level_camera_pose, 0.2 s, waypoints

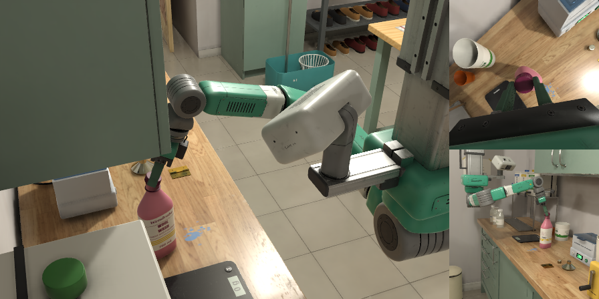R -170 768 987, -37 93 -5, 6 8 100, 36. Base. Camera 1012, 0 57 82, 100 1 0
R457692497463593495506508600036 B500500500

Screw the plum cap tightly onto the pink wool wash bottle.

R457692497467594495506508600001
